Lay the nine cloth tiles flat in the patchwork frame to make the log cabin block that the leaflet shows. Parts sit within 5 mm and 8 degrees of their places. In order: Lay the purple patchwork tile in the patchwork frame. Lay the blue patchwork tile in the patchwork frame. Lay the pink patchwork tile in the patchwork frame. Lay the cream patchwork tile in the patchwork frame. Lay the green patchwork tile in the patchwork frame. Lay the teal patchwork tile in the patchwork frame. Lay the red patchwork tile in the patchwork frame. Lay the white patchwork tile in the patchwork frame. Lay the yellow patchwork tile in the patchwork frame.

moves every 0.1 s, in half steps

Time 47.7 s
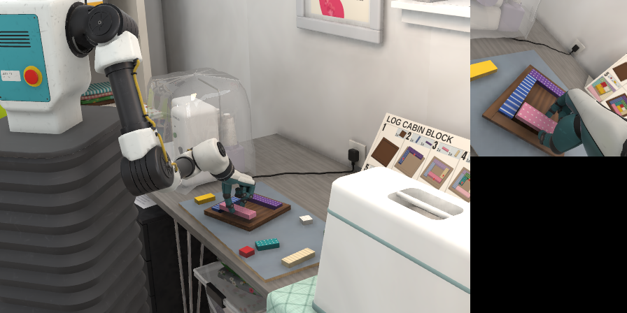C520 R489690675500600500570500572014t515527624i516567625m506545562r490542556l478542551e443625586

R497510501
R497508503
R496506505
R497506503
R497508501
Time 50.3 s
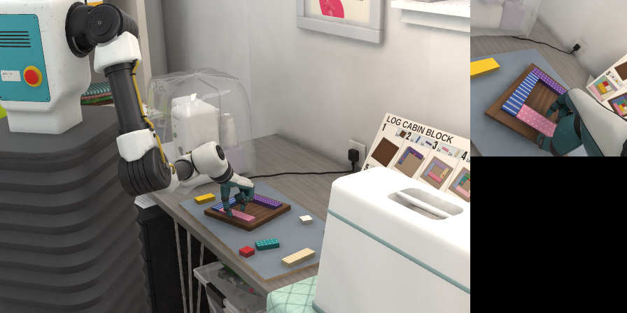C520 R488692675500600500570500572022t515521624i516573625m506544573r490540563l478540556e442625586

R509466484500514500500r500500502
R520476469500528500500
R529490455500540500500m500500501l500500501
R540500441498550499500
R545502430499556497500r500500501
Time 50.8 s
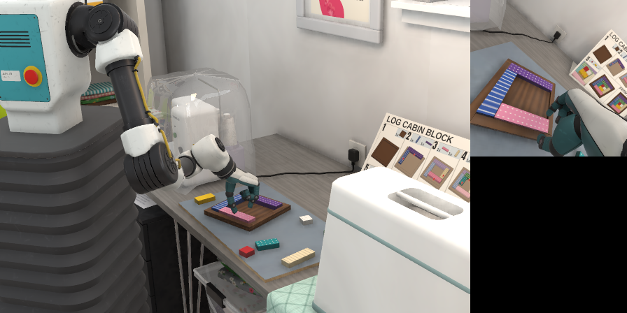C520 R494686666499600500586501551022t515521624i516573625m506544574r490540565l478540559e446620580

R548502427499560497500l501499501
R548502427500562500500
R548500427500562500500
R546502427498562499500
R548502427498562499500
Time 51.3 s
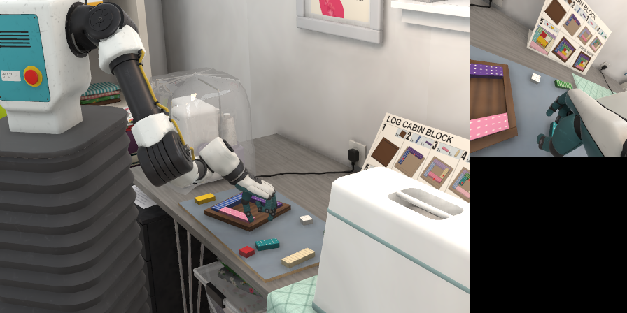C520 R505686649500600501600500506022t515521624i516573625m506544574r490540566l479539560e456613575

R548502427498562499500
R548502427498562499500
R546502427498562499500
R546504427500562500500
R548506429500560500500
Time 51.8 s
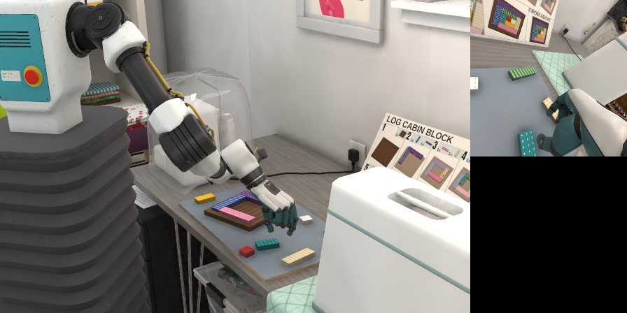C520 R518687629500600500586500449022t515521624i516573625m506544574r490540566l479539560e469604574

R543514436498556499500
R536520446498548499500
R525520462498534499500
R516514476500522500500
R506508487
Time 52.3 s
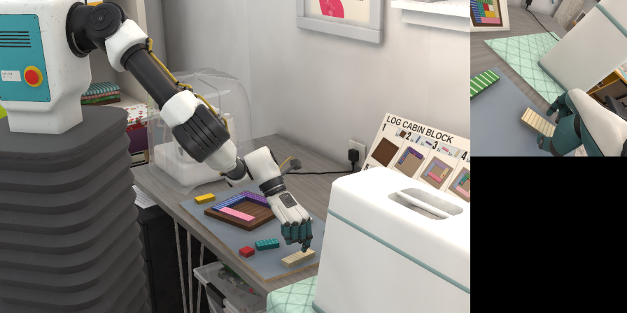C520 R527691616500600500562500422022t515521624i516573625m506544574r490540566l479539560e475601577

R501504496500504500500
hold
hold
R502512501
R502522501
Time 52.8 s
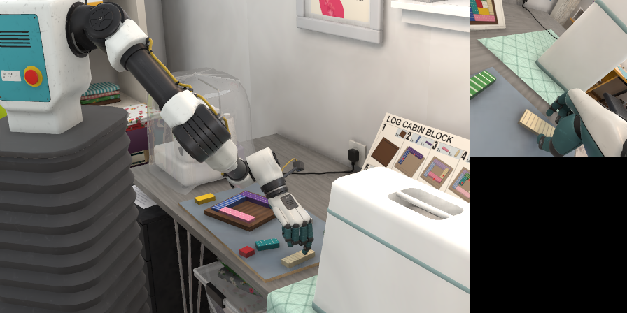C520 R527692615500600500561500421022t515521624i516573625m506544574r490540566l479539560e474602577

R499524502
R499520502
R499520502
R498518499
R497512501
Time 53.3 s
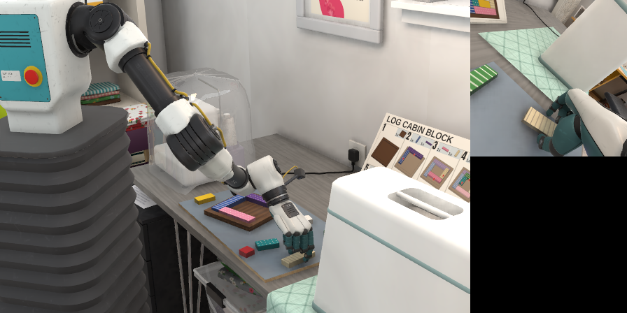C520 R528697615500600500561500421022t515521624i516573625m506544574r490540566l479539560e470607580

hold
hold
hold
Rt500504500i499496500
hold
hold
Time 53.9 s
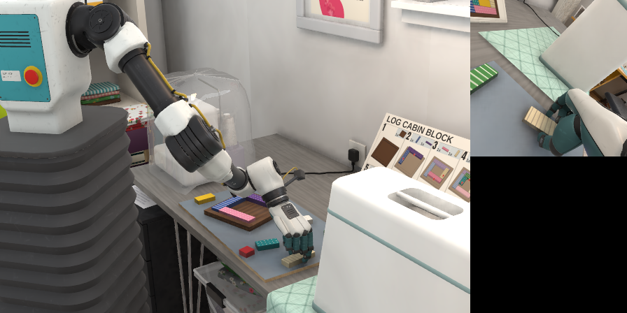C520 R528697615500600500561500421018t515524624i515570625m506544574r490540566l479539560e470608580

Rt500503500i500496500
Rt500503500i500496500
Rt500503500i500495500
Rt500501500i500498500
Rt500505499i501494499m500500498r500500498l500500499
Rt501509498i502490497m500500497r500500497l500500497
Rt501510498i502489497m500500497l501500497
R499496502t501512497i501488497m500500497r500500497
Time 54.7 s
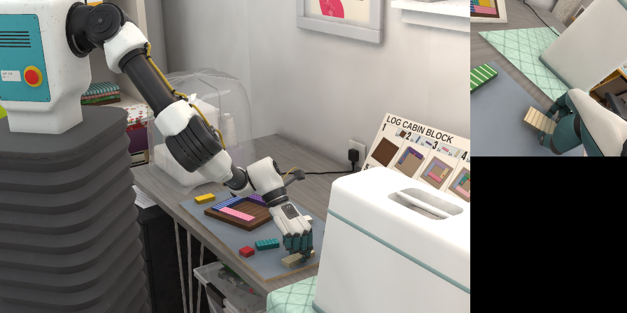C520 R528697615500600500561500421014t515526624i516566625m506544572r490540564l479539557e470608580

R499484502i501489497m500500497r500500497l501501497
R498468508m500500497
R493454521498498499500m500500497r500500497
R484452543498496499500m500500497r499500497l500500498
R476462570500494500500
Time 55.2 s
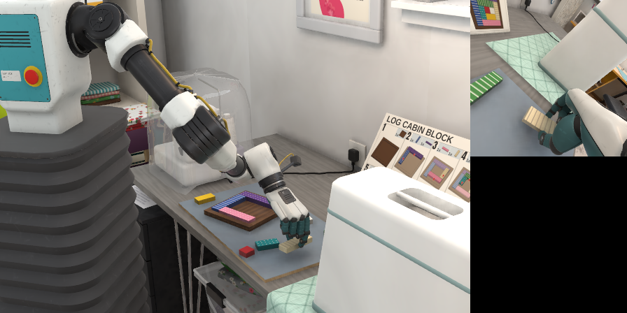C520 R526688621501600500562499422014t515526624i515566625m507544567r490540559l479540554e474602578

R469480593499494502500m500500497r500501497l500500498
R462492614499492502500
R458500625500490500500
R457502629500490500500m500501498r499501499l500501499
R457502631500490500500
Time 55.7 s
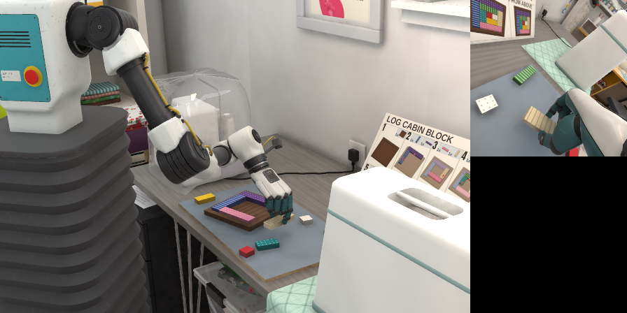C520 R516686650499600500568500427014t515526624i515566625m507545564r490541557l479541552e462622596

R457502629501490498500
R459506623501490498500r500501499l500501499
R462512608500492500500
R472516583500494500500
R479516559
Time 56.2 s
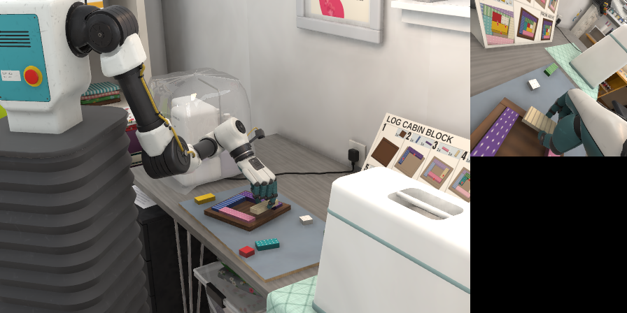C520 R508688676500600499573500431014t515526624i515566625m507545563r490542556l478542551e448631624

R487512534501496498500
hold
hold
hold
hold
hold
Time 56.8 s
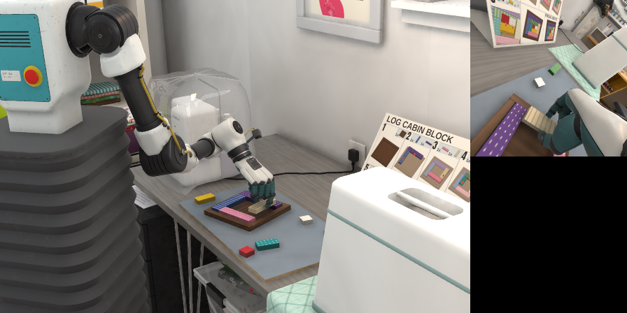C520 R507689679500600500574500433014t515526624i515566625m507545563r490542556l478542551e446631628

hold
R498500499
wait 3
R497504497497502503500
R497506497494504506500
R498508499491502508500
R499508502491502508500
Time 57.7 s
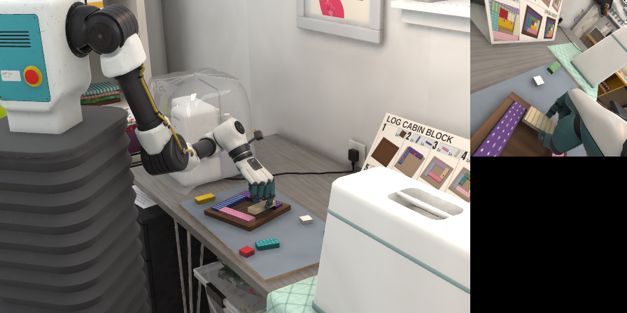C520 R507690678497600496573500431014t515526624i515566625m507545563r490542556l478542551e447631630

R499508502
R499508502
R499506502
R501504504
R499506502503500497500
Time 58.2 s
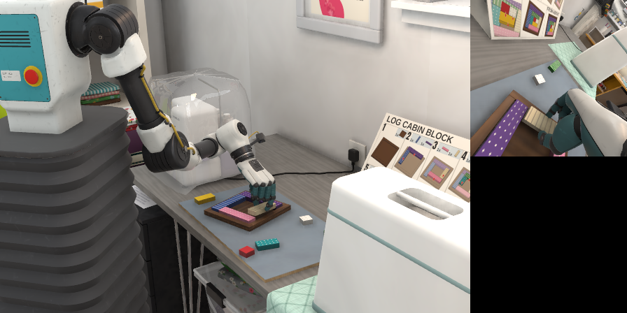C520 R507691679495600494572500431014t515526624i515566625m507545563r490542556l478542551e448631632

R498510499506500494500
R495514496509500492500
R496512499509500492500
R499510497
R501506498
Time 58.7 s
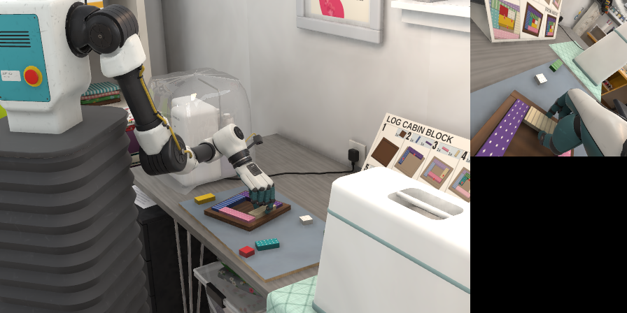C520 R507694678500600500572500431014t515526624i515566625m507545563r490542556l478542551e446631629

hold
R501502498
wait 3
Rt501506499i501495499
Rt500501500i500500501
Rt500498500i500502500
Rt500496500i500505500
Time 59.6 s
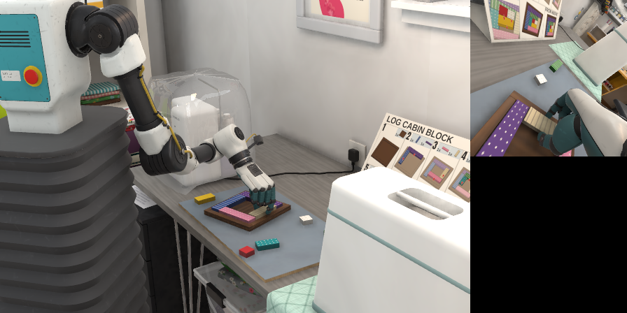C520 R507694678500600500572500431016t515524624i515566626m507545563r490542556l478542551e446631629

hold
hold
Ri500503500
hold
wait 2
R497494501
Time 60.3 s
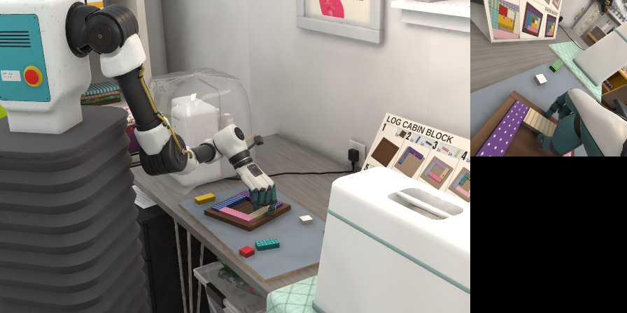C520 R507694678500600500572500431022t515521624i515571625m507545563r490542556l478542551e446631629

R497484501i499501500
R503472499500496500500i500501500m500499504r500498502l500499501
R509464492500490500500m500498507r500498506l500498505
R522468482500480500500m500498508l500498504
R536484473500470500500i500501500m500500506l500500504
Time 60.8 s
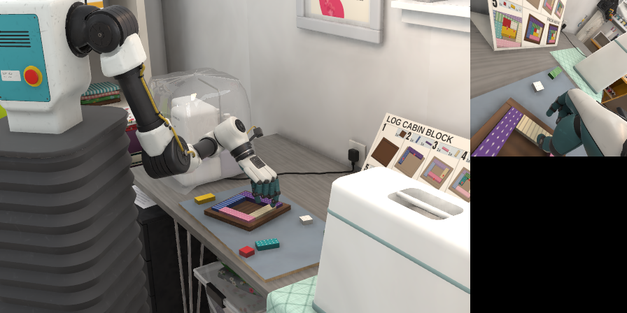C520 R510687676500600500579500438022t515521624i515572625m507543570r490540561l478540555e448631624

R549496463500460500500m500501504r500500502l501499504
R560502456500450500500m500501503r500500502l501499504
R566500451501446498500r500500502
R566500450503444499500r500500502
R566500450502444501500r500500502l500500501
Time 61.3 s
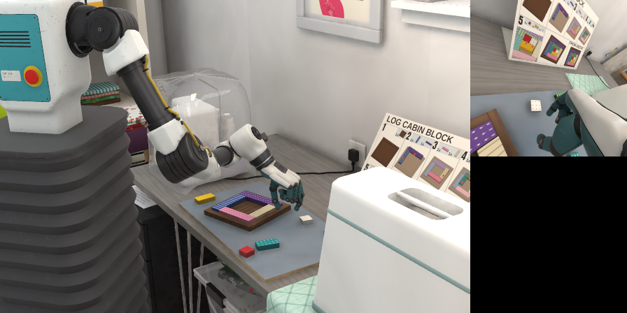C520 R526687664500600500597500478023t515521624i515573625m507544574r490540564l479539559e460624603

R568500450500442500500r500500502
R568500452501442498500
R566502451501444498500
R566502451502444501500
R568504450502444501500
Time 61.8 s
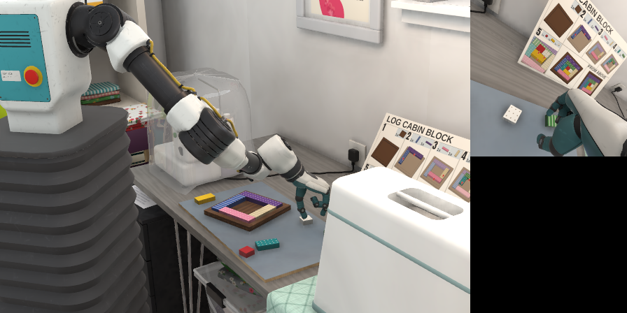C520 R541687653500600500597500523023t515521624i515573625m507544574r490540566l478539560e477606586

R565510453500448500500
R557518459500454500500
R544520468501464498500
R530518478501474498500
R516512488501484498500
